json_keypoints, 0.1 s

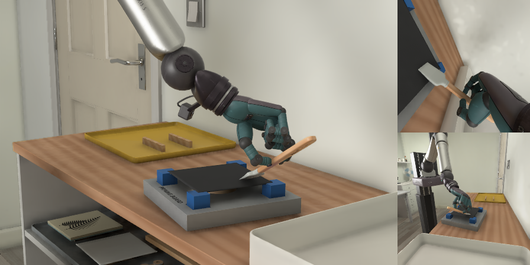R 683 -187 111, 29 -54 -79, 92 38 8, 4, tips 17 33 106, 19 59 109, 6 45 63, -10 43 56, -22 42 51. Base. Camera 455 -1273 419, 8 97 -22, 100 -8 0
{"arm": {"points": [648.3, -122.2, 205.7, 672.0, -191.2, 109.6, 694.0, -182.0, 111.4], "thumb": [17.5, 32.9, 106.3], "index": [18.6, 58.9, 108.5], "middle": [6.3, 44.6, 62.6], "ring": [-10.3, 43.3, 56.0], "little": [-22.0, 42.0, 51.0]}, "base": [0.0, 0.0, 0.000]}

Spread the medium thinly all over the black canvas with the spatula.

{"arm": {"points": [643.6, -55.3, 205.6, 669.1, -124.0, 110.0, 687.5, -116.3, 111.5], "thumb": [18.1, 37.0, 104.2], "index": [20.1, 50.9, 103.6], "ring": [-10.4, 43.6, 55.7], "little": [-21.7, 42.0, 51.1]}}
